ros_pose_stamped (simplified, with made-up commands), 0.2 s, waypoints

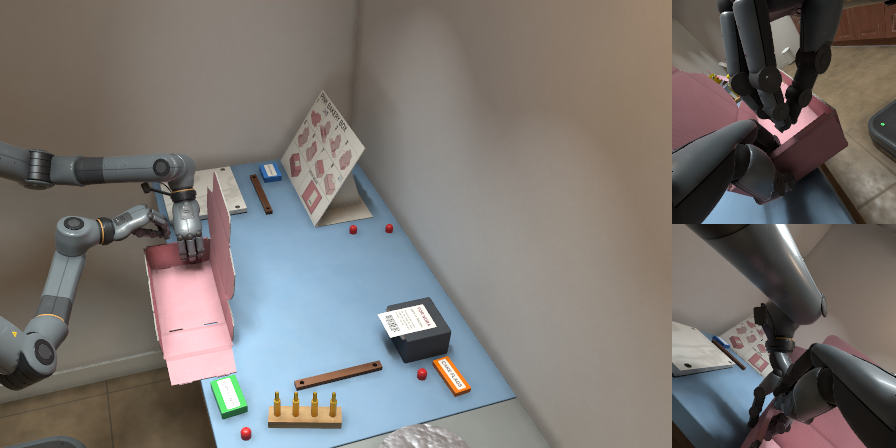R 519 160 980, 62 17 -76, 74 20 65, 0, tips 17 40 123, 24 52 125, 6 50 124, -13 52 121. L 577 159 898, 1 0 -100, -1 100 0, 6, tips 17 -38 122, 25 -59 124, 6 -61 124, -14 -61 121. Base. Camera 467 -1267 2059, 27 75 -60, 95 -31 4
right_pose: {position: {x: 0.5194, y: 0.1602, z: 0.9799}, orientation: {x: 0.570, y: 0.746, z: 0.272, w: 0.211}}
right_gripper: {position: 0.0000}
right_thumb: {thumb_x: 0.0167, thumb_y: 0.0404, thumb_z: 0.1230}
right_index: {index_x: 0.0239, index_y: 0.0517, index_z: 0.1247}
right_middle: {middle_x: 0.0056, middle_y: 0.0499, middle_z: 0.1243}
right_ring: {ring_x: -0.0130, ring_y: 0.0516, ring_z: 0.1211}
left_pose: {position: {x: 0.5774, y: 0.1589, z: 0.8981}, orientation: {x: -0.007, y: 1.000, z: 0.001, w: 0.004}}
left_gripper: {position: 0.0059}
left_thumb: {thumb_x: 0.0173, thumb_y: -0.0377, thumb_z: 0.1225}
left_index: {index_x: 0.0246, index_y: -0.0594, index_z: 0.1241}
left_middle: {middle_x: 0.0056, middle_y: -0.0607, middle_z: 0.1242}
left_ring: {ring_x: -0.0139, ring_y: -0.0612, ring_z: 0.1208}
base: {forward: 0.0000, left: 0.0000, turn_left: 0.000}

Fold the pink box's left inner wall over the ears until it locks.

right_pose: {position: {x: 0.5223, y: 0.1593, z: 0.9738}, orientation: {x: 0.573, y: 0.744, z: 0.271, w: 0.212}}
right_thumb: {thumb_x: 0.0176, thumb_y: 0.0433, thumb_z: 0.1221}
right_index: {index_x: 0.0238, index_y: 0.0494, index_z: 0.1239}
right_middle: {middle_x: 0.0056, middle_y: 0.0499, middle_z: 0.1232}
right_ring: {ring_x: -0.0134, ring_y: 0.0515, ring_z: 0.1211}
left_pose: {position: {x: 0.5777, y: 0.1587, z: 0.8968}, orientation: {x: -0.007, y: 1.000, z: 0.001, w: 0.004}}
left_gripper: {position: 0.0000}
left_thumb: {thumb_x: 0.0183, thumb_y: -0.0427, thumb_z: 0.1215}
left_index: {index_x: 0.0246, index_y: -0.0553, index_z: 0.1228}
left_middle: {middle_x: 0.0056, middle_y: -0.0584, middle_z: 0.1238}
left_ring: {ring_x: -0.0138, ring_y: -0.0600, ring_z: 0.1202}
